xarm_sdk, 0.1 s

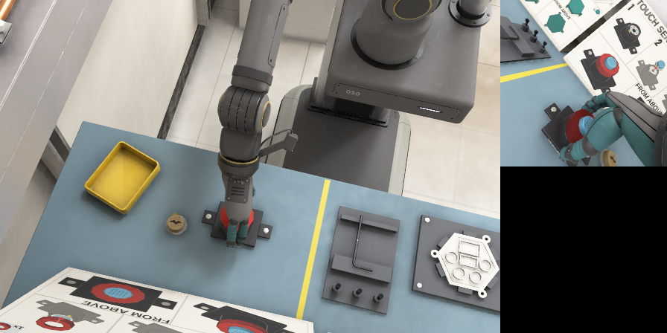R 513 -194 40, -2 -2 -100, 99 11 -3, 68, tips 13 -1 104, 17 80 105, 3 80 105. Base. Camera 815 -124 929, -41 -8 -91, -24 97 2
arm.set_servo_cartesian([512.6, -194.5, 39.6, -178.5, 1.0, 96.5])
arm.set_gripper_position(721)
arm.move_thumb(12.8, -1.2, 104.4)
arm.move_index(17.5, 79.9, 105.3)
arm.move_middle(3.3, 79.6, 105.3)
base.move(0.0, 0.0, 0.0)

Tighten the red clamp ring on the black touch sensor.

arm.set_servo_cartesian([512.9, -200.5, 45.1, -179.9, 0.2, 134.0])
arm.set_gripper_position(725)
arm.move_thumb(13.0, -1.2, 104.4)
arm.move_index(17.5, 79.8, 105.3)
arm.move_middle(3.3, 79.8, 105.3)
base.move(-0.1, 0.0, 0.0)
